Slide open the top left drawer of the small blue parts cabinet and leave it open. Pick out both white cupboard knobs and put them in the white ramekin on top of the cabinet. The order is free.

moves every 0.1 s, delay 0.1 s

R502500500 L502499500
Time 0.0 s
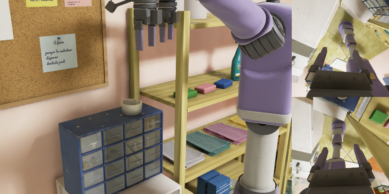C518 R516541542500600500540500592068e566503566 L498535469500600501540500592068e527492420

Le501495505
Le505488507
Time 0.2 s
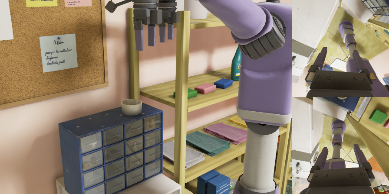C518 R516541542501600500540500592068e566503566 L498535469500600501540500592068e528491421

R503499500 Le508484509
Le509483511
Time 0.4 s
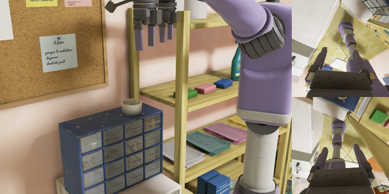C518 R516541542501600500540500592068e566503566 L498535469500600500540500592068e530488422

Le510483513
R509495498 L504503497
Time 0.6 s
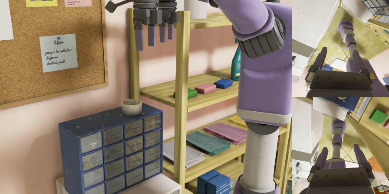C518 R516541542501600500540500592068e566503566 L498535469500600501540499592068e533484424

R519487493 L505508491501501501500
R532483487 L507517480502502503500e500516477
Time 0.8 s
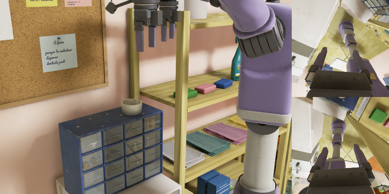C518 R519538541500600500540500592068e568501567 L498537467499600501540499591068e534484422

R544483482 L510526469502503504500
R551488483 L513531463503504504500
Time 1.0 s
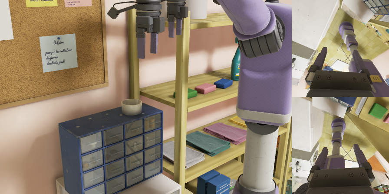C518 R526536539500600500540500592068e571500568 L499541463497600502542499591068e534487418

R554496489 L513532461503504504500
R544500496e525500511 L510527470502504504500e511540469
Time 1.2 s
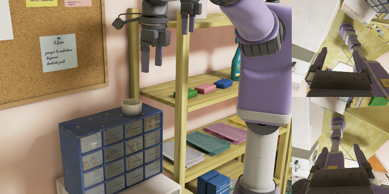C518 R540534535499600500540500592068e580499573 L503550452493600506546497589068e539500403

R527501503 L506517485501503503500e506526484
R515502507 L503510491500501501500e502524490
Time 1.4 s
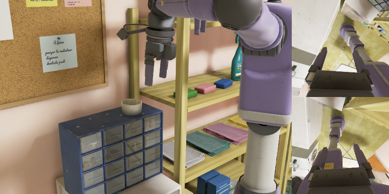C518 R546534535500600500540500592068e585499574 L504554448491599508548497588068e540507399

R512502508 L501509492500501501500
R513501505 L502509493501502502500
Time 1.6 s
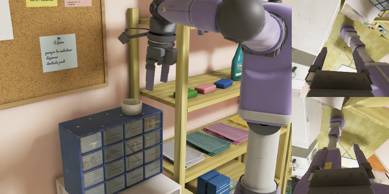C518 R548534537500600500540500592068e587500576 L504556447490599509549497587068e541514397

R515500503 L504509492e506517493
R516500504 L506509491500501502500e508507494
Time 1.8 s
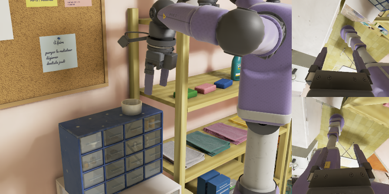C518 R551535538500600500540500592068e589501577 L504559446489599510550497587068e542517395

R516501504 L506509491501502502500
R519502508 L499510498502503502500
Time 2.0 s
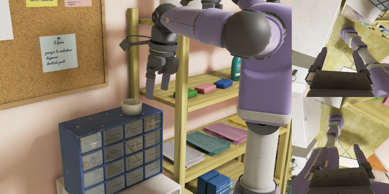C518 R554535539500600500540500592068e592502578 L505561444488599511551497586068e546515394

R529503517 L485515514504505505500
R533504521 L474516530505507507500
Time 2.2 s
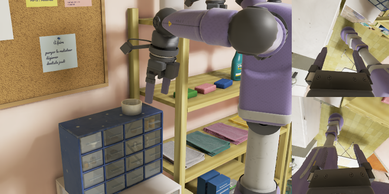C518 R560535542500600500540500592068e598505579 L502564446485598514555496584068e543518395

R525503517 L471510539505507507500
R515501510 L470504544505506507500
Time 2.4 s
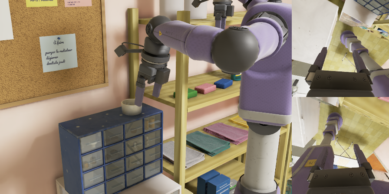C518 R566536546500600500540500592068e605509581 L495567454481596519560496580068e535530399

R508500503 L469501545505505506500
R504500500 L470500544504505506500
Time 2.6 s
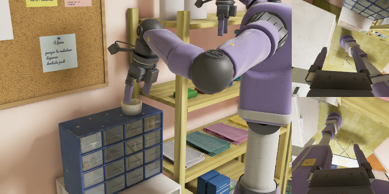C518 R567536547500600500540500592068e607510581 L487567464478595523563496578068e527540408

L471500544504505506500
L472500544505505506500
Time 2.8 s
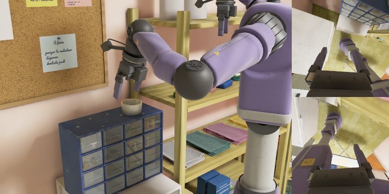C518 R567536547500600500540500592068e607510581 L480567474475593526566497575068e521544417

L471500544505506507500
L471500544505506507500
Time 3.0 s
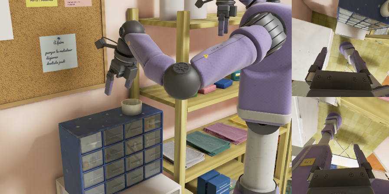C518 R567536547500600500540500592068e607510581 L473568483472591531570497571068e517546426

L471500544505505506500
L471500542505505506500
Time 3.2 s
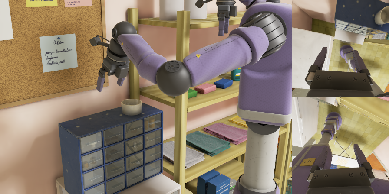C518 R567536547500600500540500592068e607510581 L466568493470589535573498568068e514546436

L473500539505505506500
L478500533504504505500
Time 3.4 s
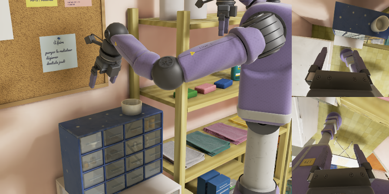C518 R567537547500600500540500592068e607510581 L459568502468586539576499565068e512545444

L486499522503502503500
L493499512502501502500
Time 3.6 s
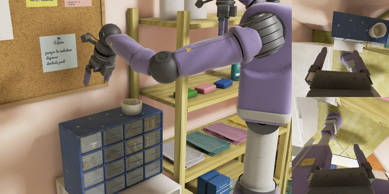C518 R567537548500600500540500592068e607510581 L455568508466585541577500564068e511543450

hold
hold
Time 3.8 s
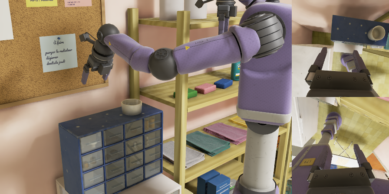C518 R567537548500600500540500592068e607510581 L454568509466584542578500563068e511542452

hold
hold
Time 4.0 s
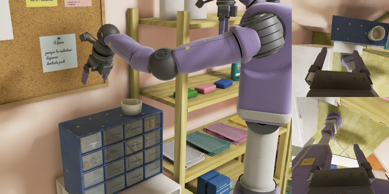C518 R567536547500600500540500592068e607510581 L454568509466584542577500563068e511542452

hold
hold
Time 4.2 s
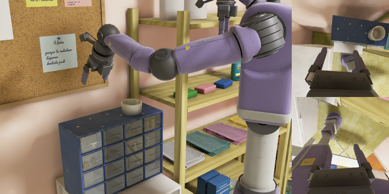C518 R567536547500600500540500592068e607510581 L454568509466584542577500563068e511542452

R502499498 L503499498
R502499497
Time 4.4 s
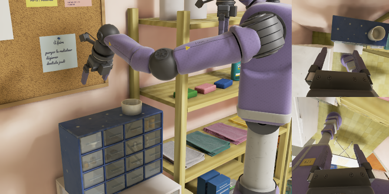C518 R567536547501600500540500592068e607510581 L454568509466584542577500563068e511543452

L503499497
hold
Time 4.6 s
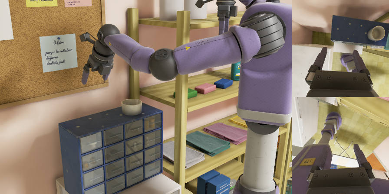C518 R567536547500600500540500592068e607510581 L455568509466584542577500563068e511543451

hold
hold
R501501498 L502501499
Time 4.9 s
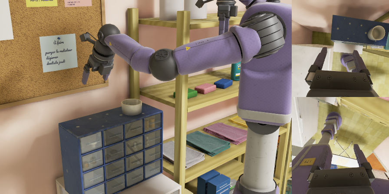C518 R567536547500600500540500592068e607510581 L455568509466584542577500563068e511543451

R501505498e495508501 L502505498e500506505
R502510499e493517502 L502510498e501513505
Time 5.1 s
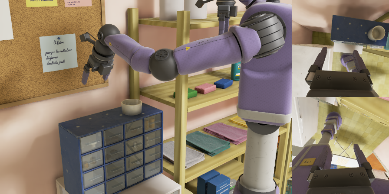C518 R567537547500600500540500592068e606511581 L455569509466584542577500563068e511544452

R501514499e492523502 L502514499e500517506
R501519498e492526502 L501518499e500520505
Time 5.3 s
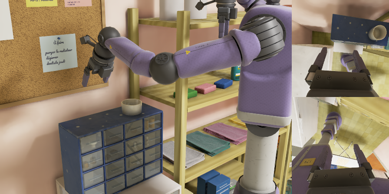C518 R568540547500600500540500592068e605516581 L455572509466584542577500563068e512548452

R501524498e493529502 L501523498e501523505
R501527498e495529502 L502527498e502525505
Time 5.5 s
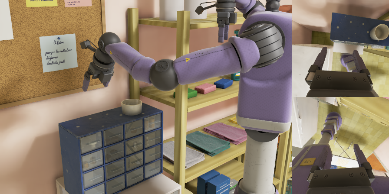C518 R567545547500600500540500592068e604523582 L454577509466584542577500563068e512554452

R501523498e495526502 L502524498e501523504
R502521498e494526501 L502521498e500521504
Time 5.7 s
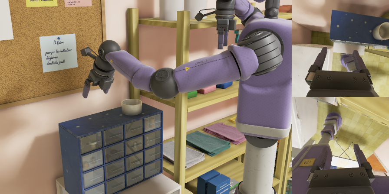C518 R567551547500600500540500592068e604529582 L454583509466584542577500563068e512560453

R502521498e494526501 L502520498e500521504
R501520498e494525501 L502520498e500521505
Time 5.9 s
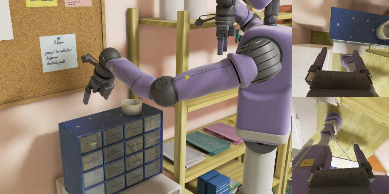C518 R568556547500600500540500592068e603534582 L455588509466584542577500563068e512565453

R500520499e495524501 L502520498e500520505
R501519499e496522501 L502519499e500519504
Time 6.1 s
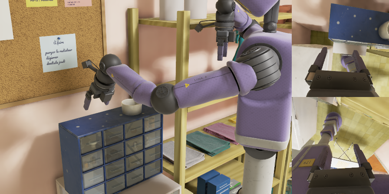C518 R568560547500600500540500592068e603537582 L455591509466584542577500563068e512567453

R502519498e496522501 L502519499e500519504
R501519498e496521500 L501518498e500519504
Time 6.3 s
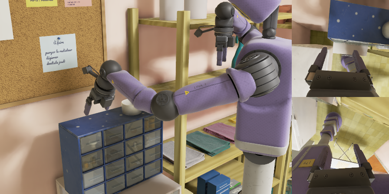C518 R567565547500600500540500592068e602545582 L455597509466584542577500563068e512574453

R501519498e497521500 L501519498e499519504
R501521498e497522500 L502521499e500521504
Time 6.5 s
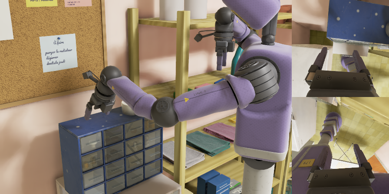C518 R567570547500600500540500592068e602549582 L454601509466584542577500563068e512579454

R501521498e497522500 L502521498e500521504
R501519499e497521500 L502519498e500520503
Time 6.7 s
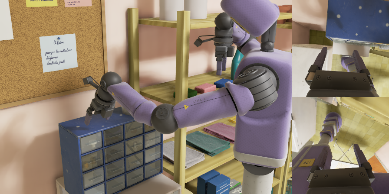C518 R567575547500600500540500592068e602554583 L455606509466584542577500563068e512584454

R501519499e497521500 L502519498e499519503
R501519498e497520500 L501519498e499519504
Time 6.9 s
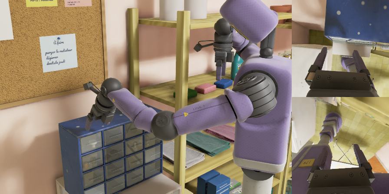C518 R567578547501600500540500592068e602556583 L455610509466584542577500563068e512587454

R501519498e497521500 L501520498e500520504
R501519498e497521500 L502519499e500520504
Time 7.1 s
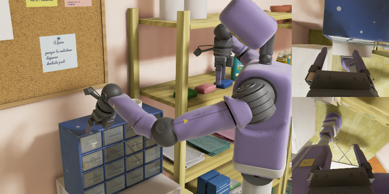C518 R567584547500600500540500592068e601563583 L454615509466584542577500563068e512594454

R501517498e497520500 L502517499e499519504
R501514499e495518500 L501513498e498518504
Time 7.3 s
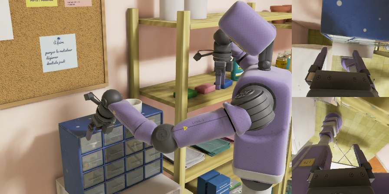C518 R567588547500600500540500592068e601567583 L455620509466584542577500563068e512599454

R501509499e496513500 L501508498e499511504
Le500504504
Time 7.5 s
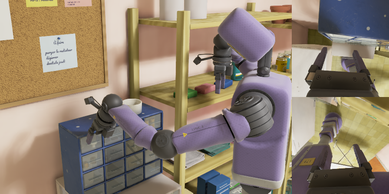C518 R567591547500600500540500592068e601571583 L455623509466584542577500563068e512602455

hold
R502500498
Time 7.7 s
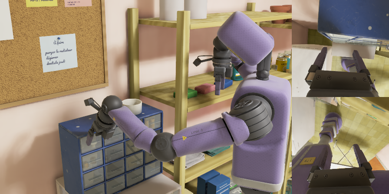C518 R567591547500600500540500592068e601571583 L454623509466584542577500563068e512602455

hold
hold
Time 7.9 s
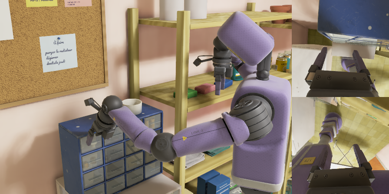C518 R568591547500600500540500592068e601571583 L455623509466584542577500563068e512602455

L498504502
L495508506
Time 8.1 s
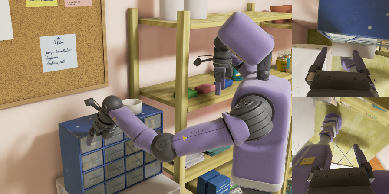C518 R568591547500600500540500592068e601571583 L454623509466584542577500563068e512602456

L492511509
L491512510
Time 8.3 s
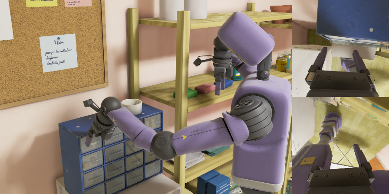C518 R568591547500600500540500592068e601571583 L453625510466584542577500563068e512602457

L493510508
L496506505500500501500
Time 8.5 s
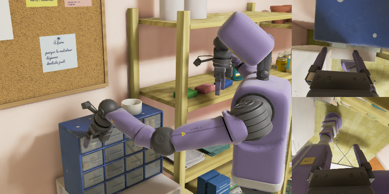C518 R567591547500600500540500592068e601571583 L450628513466584542577500563068e512600461

L499502501
hold
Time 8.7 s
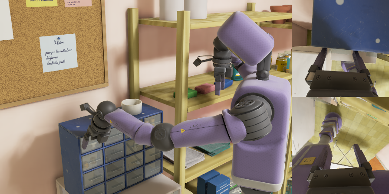C518 R568591547500600500540500592068e601571583 L449630515466584542577500563068e512598464

hold
hold
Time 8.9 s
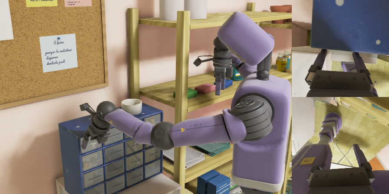C518 R568591547500600500540500592068e601571583 L449629515465584542577500563068e512598464

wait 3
L502500497
hold
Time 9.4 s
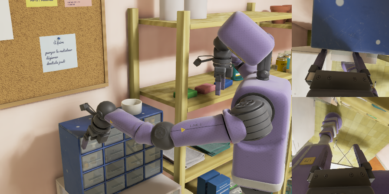C518 R568591547500600500540500592068e601571583 L449629515465584542577500563068e512598464

hold
hold
L503499498500500500482
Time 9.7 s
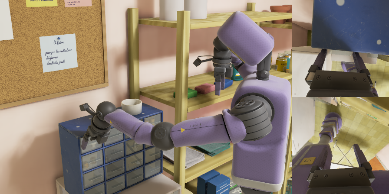C518 R567591547501600500540500592068e601571583 L449630515465584542577500563068e512598464

hold
hold
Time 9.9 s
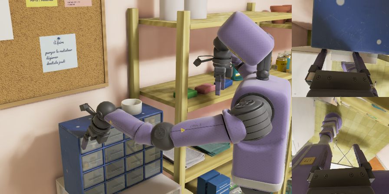C518 R568591547500600500540500592068e601571583 L449630515465584542577500563061e512598464

hold
hold
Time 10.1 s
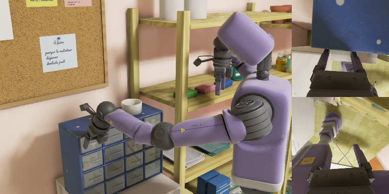C518 R568591547500600500540500592068e601571583 L449630515465584542577500563056e512598464

hold
hold
L502499498501500500490
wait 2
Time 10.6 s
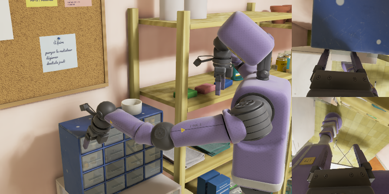C518 R568591547500600500540500592068e601571583 L449630515465584542577500563056e512598464

L505499494
L510499488
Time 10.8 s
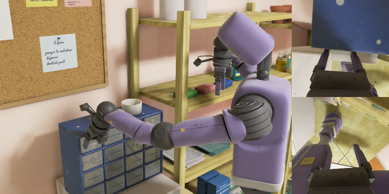C518 R568591547500600500540500592068e601571583 L449630515465584542577500563056e512599463

L516499481
L521499474
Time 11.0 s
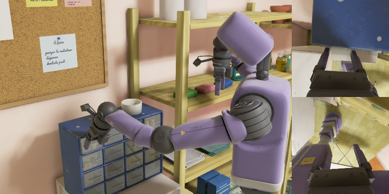C518 R567591547501600500540500592068e601571583 L451630512465584542577500563056e513603457

L523499472
L523499472
